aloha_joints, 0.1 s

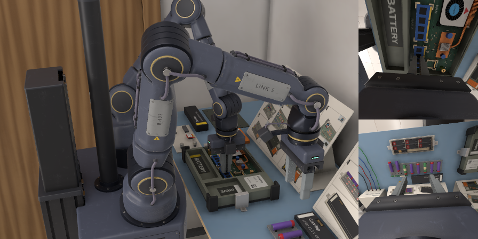R joints 8 4 -4 105 -21 68 -4, 375 -342 243, 0 0 -100, 0 100 0, 60. L joints -19 42 9 121 -45 35 -23, 348 55 49, 0 1 -100, 100 0 0, 6. Torso joints 537. Base. Camera -83 -1099 845, 21 87 -45, 97 -25 -3
[-0.325, 0.736, 0.155, 2.109, -0.791, 0.617, -0.399, 0.06, 0.133, 0.071, -0.072, 1.833, -0.361, 1.184, -0.078, 0.55, 0.537, 0.000, 0.000, 0.000]

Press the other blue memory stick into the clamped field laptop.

[-0.324, 0.743, 0.151, 2.108, -0.796, 0.611, -0.397, 0.07, 0.133, 0.071, -0.072, 1.832, -0.361, 1.184, -0.078, 0.55, 0.537, 0.000, 0.000, 0.000]
